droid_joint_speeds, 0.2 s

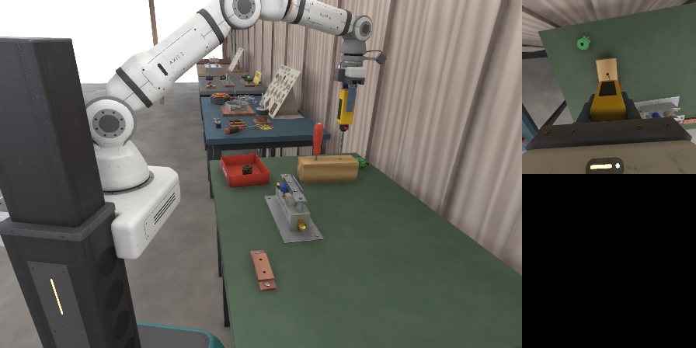R joints 58 47 55 -1 79 17, 417 -587 1101, -2 1 -100, -97 -25 2, 42. Torso joints 552. Base. Camera -617 -439 1310, 91 11 -41, 12 -99 2

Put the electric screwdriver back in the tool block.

[-0.01, 0.04, -0.06, 0.00, 0.03, 0.01, 0.71, 0.000, 0.000, 0.000, 0.00]
